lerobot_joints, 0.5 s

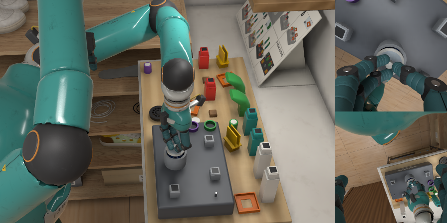R joints 153 37 -58 95 139 -106 18, 216 44 401, 0 0 -100, 0 100 0, 126, tips 0 -75 146, 12 74 147, -12 74 147. L joints 105 65 -61 120 -76 98 32, 404 141 141, -1 1 -100, 67 -74 -1, 0, tips 0 10 145, 12 -10 147, -12 -4 146. Torso joints 431. Base. Camera 495 -622 1030, -10 70 -71, 99 14 0
{"right_j1.pos": 153.1, "right_j2.pos": 36.9, "right_j3.pos": -58.3, "right_j4.pos": 94.7, "right_j5.pos": 139.2, "right_j6.pos": -106.0, "right_j7.pos": 17.9, "right_grip.pos": 100, "right_thumb_x.pos": 0.0, "right_thumb_y.pos": -74.9, "right_thumb_z.pos": 145.6, "right_index_x.pos": 11.5, "right_index_y.pos": 73.6, "right_index_z.pos": 146.7, "right_middle_x.pos": -11.5, "right_middle_y.pos": 73.6, "right_middle_z.pos": 146.7, "left_j1.pos": 104.7, "left_j2.pos": 64.6, "left_j3.pos": -61.2, "left_j4.pos": 119.5, "left_j5.pos": -76.2, "left_j6.pos": 98.3, "left_j7.pos": 32.0, "left_grip.pos": 0, "left_thumb_x.pos": 0.0, "left_thumb_y.pos": 10.0, "left_thumb_z.pos": 144.9, "left_index_x.pos": 11.5, "left_index_y.pos": -10.1, "left_index_z.pos": 146.8, "left_middle_x.pos": -11.5, "left_middle_y.pos": -3.9, "left_middle_z.pos": 145.9, "t1.pos": 430.8, "forward.pos": 0.0, "left.pos": 0.0, "turn_left.pos": 0.0}

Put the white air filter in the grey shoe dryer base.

{"right_j1.pos": 153.1, "right_j2.pos": 36.9, "right_j3.pos": -58.3, "right_j4.pos": 94.7, "right_j5.pos": 139.2, "right_j6.pos": -106.1, "right_j7.pos": 17.9, "right_grip.pos": 100, "right_thumb_x.pos": 0.0, "right_thumb_y.pos": -74.9, "right_thumb_z.pos": 145.6, "right_index_x.pos": 11.5, "right_index_y.pos": 73.6, "right_index_z.pos": 146.8, "right_middle_x.pos": -11.5, "right_middle_y.pos": 73.6, "right_middle_z.pos": 146.8, "left_j1.pos": 104.1, "left_j2.pos": 64.6, "left_j3.pos": -61.4, "left_j4.pos": 119.9, "left_j5.pos": -76.8, "left_j6.pos": 97.9, "left_j7.pos": 32.2, "left_grip.pos": 0, "left_thumb_x.pos": 0.0, "left_thumb_y.pos": 7.1, "left_thumb_z.pos": 144.2, "left_index_x.pos": 11.5, "left_index_y.pos": -6.8, "left_index_z.pos": 145.7, "left_middle_x.pos": -11.5, "left_middle_y.pos": -3.3, "left_middle_z.pos": 145.6, "t1.pos": 430.8, "forward.pos": 0.0, "left.pos": 0.0, "turn_left.pos": 0.0}
